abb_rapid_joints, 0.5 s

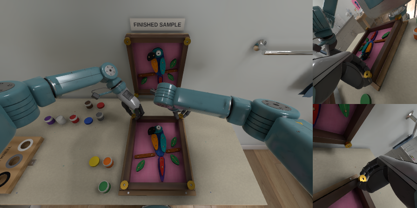R joints 75 14 -84 88 38 -113 128, 525 -114 63, 0 0 -100, 48 -88 0, 17, tips 15 30 124, 24 63 125, 6 63 125. L joints 86 25 -95 62 123 -71 -90, 526 105 63, 0 -1 -100, 45 90 -1, 17, tips 14 -30 124, 24 -63 125, 6 -62 125. Torso joints 261. Base. Head 0 49. Camera 166 0 553, 66 0 -75, 0 -100 0
T_ROB_R: MoveAbsJ [75.0,14.2,-84.3,87.7,38.1,-113.4,128.2], vmax, fine, tool0;
T_ROB_R: g_MoveTo 17.5;
T_ROB_R: Set_thumb [15.0,30.2,124.2];
T_ROB_R: Set_index [24.3,62.8,125.1];
T_ROB_R: Set_middle [5.9,62.5,125.5];
T_ROB_L: MoveAbsJ [86.3,24.6,-94.8,62.0,123.0,-70.7,-89.7], vmax, fine, tool0;
T_ROB_L: g_MoveTo 16.9;
T_ROB_L: Set_thumb [13.7,-30.4,123.9];
T_ROB_L: Set_index [23.6,-62.9,125.1];
T_ROB_L: Set_middle [5.6,-61.6,125.1];
Set_torso [260.9];
Set_base [0.0,0.0,0.0];
Set_head [0.0,48.6];

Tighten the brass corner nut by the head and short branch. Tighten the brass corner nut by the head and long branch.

T_ROB_R: MoveAbsJ [75.0,14.3,-84.3,87.8,38.1,-113.4,128.2], vmax, fine, tool0;
T_ROB_R: g_MoveTo 23.5;
T_ROB_R: Set_thumb [15.2,26.9,124.4];
T_ROB_R: Set_index [24.5,66.6,125.4];
T_ROB_R: Set_middle [6.0,66.4,125.8];
T_ROB_L: MoveAbsJ [86.4,24.7,-94.9,62.4,123.0,-70.9,-89.1], vmax, fine, tool0;
T_ROB_L: g_MoveTo 23.4;
T_ROB_L: Set_thumb [13.6,-26.9,124.4];
T_ROB_L: Set_index [23.6,-65.8,125.1];
T_ROB_L: Set_middle [5.6,-65.3,125.5];
Set_base [-0.2,0.0,0.0];
Set_head [-0.1,48.6];
